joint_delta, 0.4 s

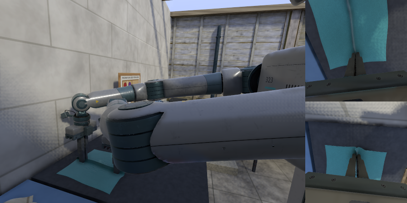R joints 80 17 -89 48 -96 82 -129, 789 -186 13, 0 0 -100, -33 -94 0, 5. L joints 78 -3 -92 70 -101 85 -126, 617 -126 13, 0 0 -100, -33 -94 0, 2. Torso joints 681. Base. Camera 466 424 409, 4 -98 -19, -100 -5 4

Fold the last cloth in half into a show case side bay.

R504502501503502505501496 L505503502508503504504498 B500500500
